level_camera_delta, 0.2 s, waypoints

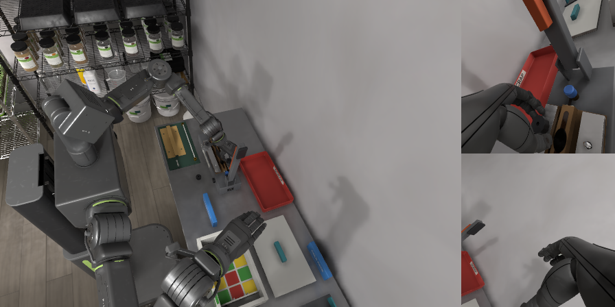R 66 635 244, 33 87 38, 57 -50 65, 81, tips 13 -10 103, 18 89 104, 3 90 105, -11 90 102, -24 88 86. L 61 1045 733, -2 100 1, -95 -2 31, 28, tips 12 -21 104, 21 -61 105, 6 -61 106, -8 -34 52, -18 -33 47. Base. Camera 1978, 5 80 59, 100 -7 0

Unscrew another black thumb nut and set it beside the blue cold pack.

R500501499 L503499501499545499506t502506500i499500500m500500500r500500502l500500501 B500500500
